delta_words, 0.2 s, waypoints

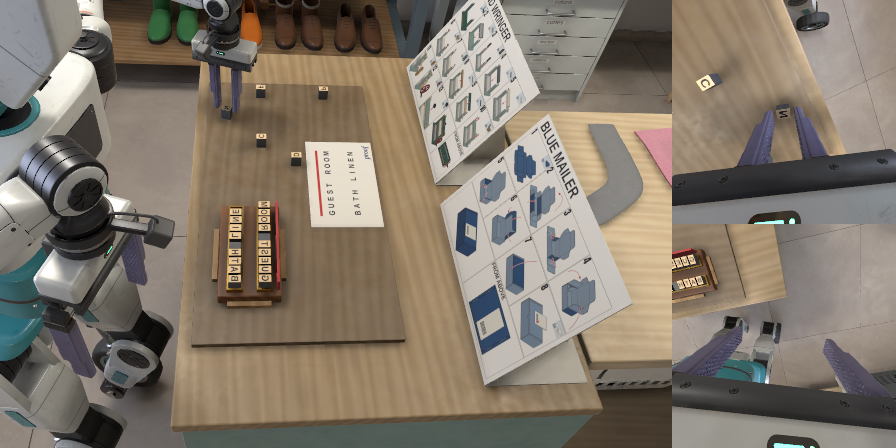R -211 715 420, 0 100 0, -25 0 -97, 128. L -154 963 1142, 0 100 0, -97 0 24, 32. Base. Camera 1893, 8 76 64, 100 -10 0

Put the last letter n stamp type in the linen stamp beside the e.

R right 0 L down 10 tipaway 0 close 14 B500500500
